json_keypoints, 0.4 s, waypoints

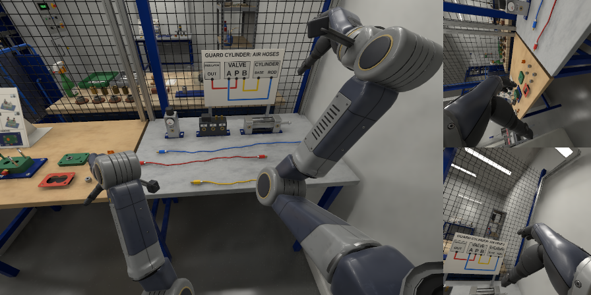R 571 -304 519, 82 4 -56, 54 -37 76, 96, tips 15 -12 123, 21 106 124, 4 106 125, -13 107 122, -28 104 102. L 510 290 194, -2 73 -68, -100 -2 0, 96, tips 15 12 123, 21 -106 124, 4 -106 125, -13 -107 122, -28 -104 102. Base. Head -9 40. Camera 118 -15 611, 76 -13 -64, -16 -99 0
{"right": {"points": [472.0, -309.5, 586.4, 539.8, -282.7, 474.8, 602.1, -325.9, 562.6], "thumb": [15.0, -12.0, 123.1], "index": [21.1, 105.7, 124.2], "middle": [4.0, 106.2, 125.3], "ring": [-12.5, 106.7, 121.6], "little": [-28.2, 104.4, 102.2]}, "left": {"points": [512.2, 202.2, 275.6, 452.3, 288.6, 193.7, 568.3, 290.8, 193.4], "thumb": [15.1, 12.0, 123.1], "index": [21.1, -105.7, 124.2], "middle": [4.0, -106.2, 125.3], "ring": [-12.5, -106.9, 121.5], "little": [-28.1, -104.4, 102.2]}, "base": [0.0, 0.0, 0.000], "head": [-0.165, 0.690]}

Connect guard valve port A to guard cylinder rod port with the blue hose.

{"right": {"points": [519.2, -318.3, 477.1, 547.8, -335.9, 348.1, 631.4, -365.6, 422.8], "thumb": [14.9, -11.9, 123.1], "index": [21.1, 105.6, 124.2], "middle": [3.9, 106.2, 125.3], "ring": [-12.6, 106.7, 121.6], "little": [-28.2, 104.3, 102.2]}, "left": {"points": [511.7, 201.9, 274.4, 452.2, 288.9, 192.9, 568.2, 291.1, 193.1], "thumb": [15.0, 11.9, 123.1], "index": [21.1, -105.6, 124.2], "middle": [3.9, -106.2, 125.3]}}
